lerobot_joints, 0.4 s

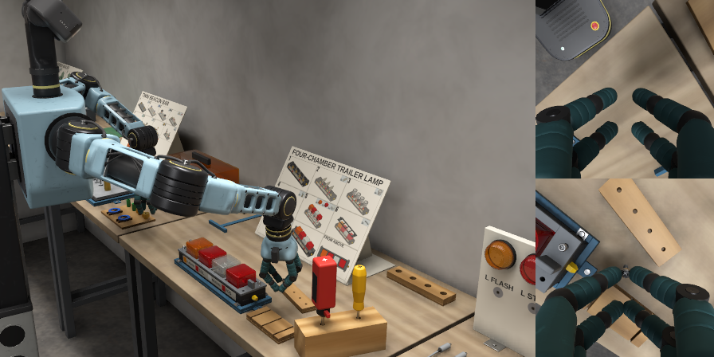R joints 78 68 -101 94 -93 61 -112, 484 -356 946, 11 10 -99, 74 -67 1, 6, tips 18 -10 131, 19 12 131, -19 5 131, -19 -8 130. L joints 92 62 -118 133 -107 71 132, 332 204 972, 0 0 -100, 52 85 0, 13, tips 18 14 131, 19 -15 131, -19 -14 131, -19 15 131. Torso joints 821. Base. Camera -158 -1502 1666, 44 83 -33, 88 -47 -1
{"right_j1.pos": 78.2, "right_j2.pos": 68.3, "right_j3.pos": -100.7, "right_j4.pos": 93.7, "right_j5.pos": -93.4, "right_j6.pos": 60.6, "right_j7.pos": -112.4, "right_grip.pos": 5, "right_thumb_x.pos": 18.5, "right_thumb_y.pos": -10.1, "right_thumb_z.pos": 131.4, "right_index_x.pos": 18.6, "right_index_y.pos": 11.7, "right_index_z.pos": 131.2, "right_middle_x.pos": -18.6, "right_middle_y.pos": 5.2, "right_middle_z.pos": 130.6, "right_ring_x.pos": -18.6, "right_ring_y.pos": -8.3, "right_ring_z.pos": 130.3, "left_j1.pos": 92.2, "left_j2.pos": 62.5, "left_j3.pos": -117.8, "left_j4.pos": 132.6, "left_j5.pos": -107.5, "left_j6.pos": 70.6, "left_j7.pos": 131.6, "left_grip.pos": 12, "left_thumb_x.pos": 18.4, "left_thumb_y.pos": 14.4, "left_thumb_z.pos": 131.4, "left_index_x.pos": 18.6, "left_index_y.pos": -14.7, "left_index_z.pos": 131.3, "left_middle_x.pos": -18.6, "left_middle_y.pos": -14.3, "left_middle_z.pos": 130.9, "left_ring_x.pos": -18.6, "left_ring_y.pos": 14.7, "left_ring_z.pos": 130.9, "t1.pos": 821.1, "forward.pos": 0.0, "left.pos": 0.0, "turn_left.pos": 0.0}

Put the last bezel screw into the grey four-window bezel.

{"right_j1.pos": 74.5, "right_j2.pos": 86.3, "right_j3.pos": -105.9, "right_j4.pos": 118.4, "right_j5.pos": -101.0, "right_j6.pos": 42.0, "right_j7.pos": -105.5, "right_grip.pos": 0, "right_thumb_x.pos": 18.5, "right_thumb_y.pos": -7.6, "right_thumb_z.pos": 130.0, "right_index_x.pos": 18.6, "right_index_y.pos": 8.1, "right_index_z.pos": 130.1, "right_middle_x.pos": -18.6, "right_middle_y.pos": 3.0, "right_middle_z.pos": 129.6, "right_ring_x.pos": -18.6, "right_ring_y.pos": -6.0, "right_ring_z.pos": 129.3, "left_j1.pos": 92.4, "left_j2.pos": 62.4, "left_j3.pos": -117.6, "left_j4.pos": 132.5, "left_j5.pos": -107.1, "left_j6.pos": 70.8, "left_j7.pos": 131.4, "left_grip.pos": 12, "left_thumb_x.pos": 18.4, "left_thumb_y.pos": 15.1, "left_thumb_z.pos": 131.5, "left_index_x.pos": 18.6, "left_index_y.pos": -14.7, "left_index_z.pos": 131.4, "left_middle_x.pos": -18.6, "left_middle_y.pos": -14.4, "left_middle_z.pos": 130.8, "left_ring_x.pos": -18.6, "left_ring_y.pos": 14.0, "left_ring_z.pos": 130.9, "t1.pos": 819.4, "forward.pos": 0.0, "left.pos": 0.0, "turn_left.pos": 0.0}
